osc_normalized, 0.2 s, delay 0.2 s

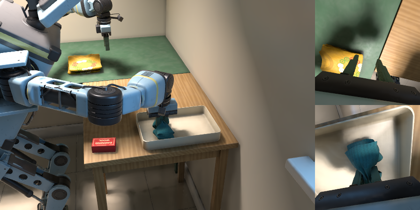R 562 -257 20, 0 -1 -100, -100 3 0, 16. L 426 339 157, 1 2 -100, -1 -100 -2, 50. Base. Camera 294 -1253 756, 21 83 -52, 97 -25 0

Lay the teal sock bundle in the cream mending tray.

[0.000, 0.001, 0.022, 0.000, 0.000, 0.000, -0.03, 0.000, 0.000, 0.000, 0.000, 0.000, 0.000, 0.10, 0.000, 0.000, 0.000]
